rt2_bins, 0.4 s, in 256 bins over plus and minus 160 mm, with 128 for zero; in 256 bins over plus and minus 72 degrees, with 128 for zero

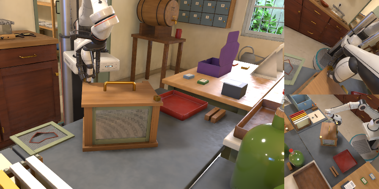R 583 -161 945, 0 2 -100, -100 -8 0, 17, tips 20 48 176, 30 86 178, 5 87 178, -18 80 173, -39 83 155. Base. Camera 1534 -450 1282, -79 48 -38, 49 87 8

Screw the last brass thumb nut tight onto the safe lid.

0 128 127 128 128 129 91 250 128 128 128 128 128 128 128 128 128 128 128 128 128 128 128 128 128 128
